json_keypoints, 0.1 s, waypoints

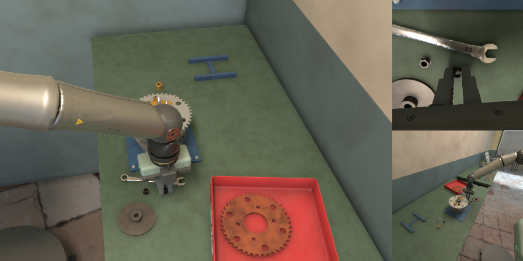R 561 -153 24, 0 0 -100, 100 9 0, 11. Camera 487 -669 777, 18 66 -73, 97 -22 4
{"arm": {"points": [560.5, -153.6, 144.2, 545.4, -154.8, 24.1, 576.3, -152.0, 24.2]}}

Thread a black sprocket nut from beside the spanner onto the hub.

{"arm": {"points": [560.9, -151.4, 194.9, 551.3, -152.3, 74.8, 571.5, -150.3, 74.9]}}
